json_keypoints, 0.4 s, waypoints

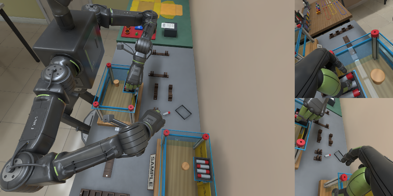R 392 -325 311, 4 9 -100, 42 90 9, 64, tips 15 7 124, 23 86 125, 7 86 125, -10 40 66, -21 39 60. L 263 -77 229, -28 0 -96, 0 100 0, 8, tips 16 -31 124, 15 -64 126, 6 -43 68, -10 -40 61, -22 -40 55. Base. Camera 393 -574 892, -3 55 -83, 100 9 3
{"right": {"points": [387.3, -334.9, 430.5, 373.8, -362.6, 307.1, 409.4, -286.6, 314.9], "thumb": [14.7, 7.0, 124.1], "index": [23.1, 86.2, 125.4], "middle": [6.7, 86.5, 125.3], "ring": [-10.3, 40.3, 66.0], "little": [-21.1, 39.4, 59.8]}, "left": {"points": [296.7, -77.4, 343.9, 262.9, -62.8, 228.8, 262.9, -91.0, 228.7], "thumb": [15.8, -30.7, 123.9], "index": [15.0, -64.2, 125.6], "middle": [6.4, -43.4, 68.0], "ring": [-9.8, -40.3, 61.1], "little": [-21.6, -39.7, 54.7]}, "base": [0.0, 0.0, 0.000]}

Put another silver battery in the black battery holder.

{"right": {"points": [387.7, -334.8, 430.3, 374.1, -362.6, 307.0, 409.7, -286.5, 314.7], "thumb": [14.6, 6.6, 124.1], "index": [22.9, 86.7, 125.4], "middle": [6.6, 86.9, 125.3], "ring": [-10.4, 40.3, 65.9], "little": [-20.7, 39.4, 60.0]}, "left": {"points": [297.0, -77.8, 346.1, 263.3, -63.5, 231.0, 263.3, -91.3, 230.9], "thumb": [15.3, -30.3, 123.9], "index": [14.8, -64.0, 125.5], "middle": [6.5, -42.3, 72.7], "ring": [-10.0, -39.3, 64.8], "little": [-21.4, -39.3, 59.6]}, "base": [-0.1, 0.2, 0.000]}
